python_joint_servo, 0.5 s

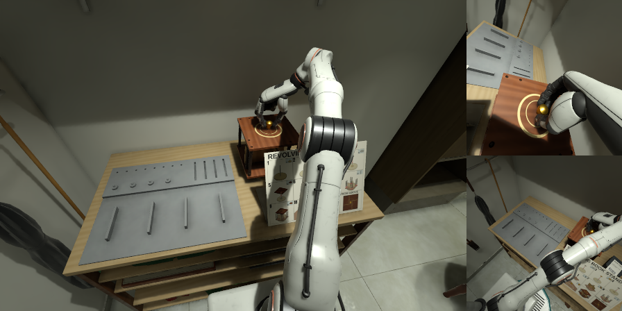R joints 25 44 46 3 107 -123, 725 -164 1082, 0 0 -100, 46 89 0, 23, tips 21 45 176, 34 89 179, 9 90 178, -14 57 93, -30 55 84. Torso joints 495. Base. Camera 25 139 1568, 72 -14 -68, -19 -98 0
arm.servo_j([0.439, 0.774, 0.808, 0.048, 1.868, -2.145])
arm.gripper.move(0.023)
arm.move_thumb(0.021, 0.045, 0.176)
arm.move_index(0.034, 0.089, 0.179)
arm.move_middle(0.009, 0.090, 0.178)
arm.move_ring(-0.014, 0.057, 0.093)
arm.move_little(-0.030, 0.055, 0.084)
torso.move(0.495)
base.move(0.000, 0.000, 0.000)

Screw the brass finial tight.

arm.servo_j([0.413, 0.462, 1.299, 0.246, 1.193, -1.418])
arm.gripper.move(0.006)
arm.move_thumb(0.023, 0.058, 0.173)
arm.move_index(0.032, 0.078, 0.176)
arm.move_middle(0.009, 0.080, 0.174)
arm.move_ring(-0.014, 0.058, 0.085)
arm.move_little(-0.029, 0.058, 0.077)
